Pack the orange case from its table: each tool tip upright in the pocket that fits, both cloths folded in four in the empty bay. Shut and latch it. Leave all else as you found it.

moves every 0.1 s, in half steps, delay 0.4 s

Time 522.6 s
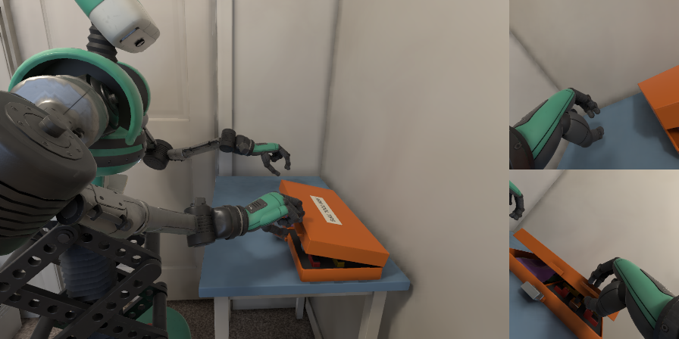C518 R524574392566567535559426531025t515527624i524566625m506567626r490541566l478539560e455514300 L528574489553584510420553471025t515473624i524434626m507433625r490460566l479461560e409570515

R494516499
R494516499
R496514500
R498510500
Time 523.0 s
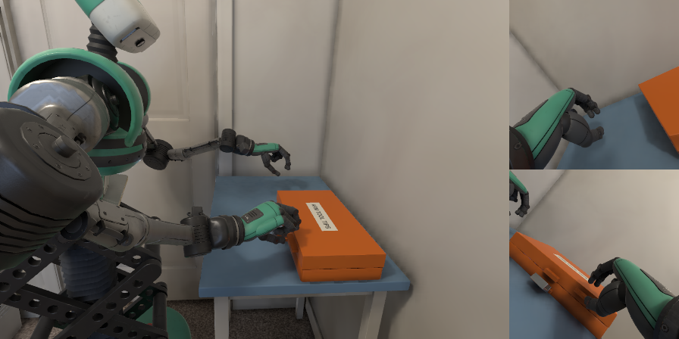C518 R523579391566567535559426531025t515527624i524566625m506568626r490541566l478539560e456517300 L528574489553584510420553471025t515473624i524434626m507433625r490460566l479461560e409570515

R498506500
R498504500
hold
hold
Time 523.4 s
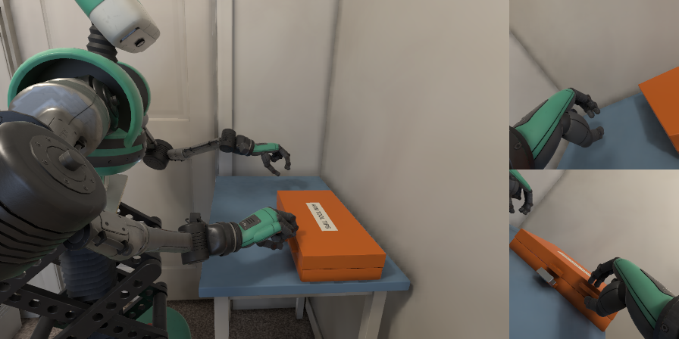C518 R522583391566567535559426531025t515527624i524566625m506567625r490541566l478539560e456520300 L528574489553584510420553471025t515473624i524434626m507433625r490460566l479461560e409570515

hold
L497498492500504498500t500505500i500494500m500495500
L492498483500510498500t500511500i500489500m500489500
L488496468500516496500t500516500i500484500m500484500
